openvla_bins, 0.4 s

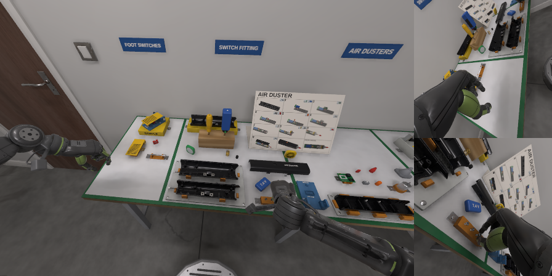R 284 240 607, 39 63 67, 9 -75 65, 0, tips 15 36 124, 16 58 125, 7 44 69, -10 41 62, -21 40 56. L -411 106 597, 0 71 70, -81 41 -42, 18, tips 15 -24 124, 15 -70 125, 6 -43 74, -10 -40 66, -22 -39 60. Base. Camera 637, 0 -71 -70

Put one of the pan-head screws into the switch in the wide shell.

112 103 113 124 127 129 0 128 129 128 128 127 128 128 128 128 128 128 127 128 128 128 128 128 128 128 128 128 48 128 128 128 128 128 128 128 128 128 128 128 128 128 128 128 128 128 128
